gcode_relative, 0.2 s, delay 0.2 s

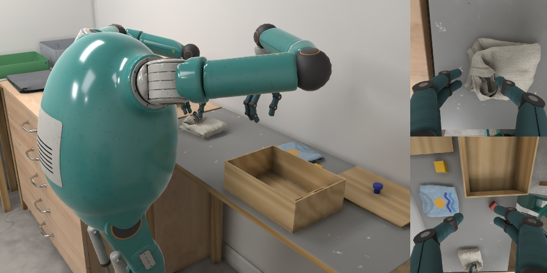R 378 -191 206, 1 -1 -100, -100 -1 -1, 55, tips 0 -37 146, 12 35 146, -12 35 146. L 438 265 62, 1 -8 -100, 8 -99 8, 61, tips 0 39 146, 12 -38 147, -12 -38 147. Base. Camera -517 -1110 677, 54 74 -40, 81 -59 1

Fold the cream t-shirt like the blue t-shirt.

T1 G91 G1 X0.0 Y0.0 Z0.0 A0.0 B0.0 C0.0 S55.0
T2 G91 G1 X-2.9 Y-1.5 Z0.1 A1.2 B0.0 C0.0 S104.7
